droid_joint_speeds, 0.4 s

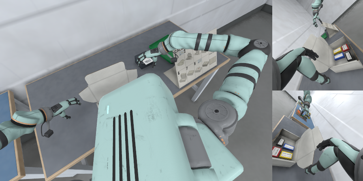R joints 80 91 -74 113 140 -41 -26, 472 -223 315, 13 23 -97, 48 84 26, 68, tips 13 -1 105, 17 80 105, 3 80 105. L joints 127 85 -142 119 -3 20 84, 437 217 262, 12 -22 -97, -46 85 -26, 68, tips 13 1 104, 17 -79 105, 3 -79 105. Torso joints 281. Base. Camera 42 44 842, 49 -22 -84, -47 -88 -5

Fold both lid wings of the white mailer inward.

[-0.06, -0.16, 0.09, -0.18, 0.18, -0.21, -0.29, 0.27, 0.000, 0.011, 0.000, 0.000, -0.012, -0.001, 0.000, -0.014, 0.000, -0.82, 0.34, 0.80, 0.15, 0.16, -0.24, -0.35, 0.28, 0.000, -0.012, 0.000, 0.000, 0.015, 0.000, 0.000, 0.015, 0.000, -0.001, 0.000, 0.000, 0.000]
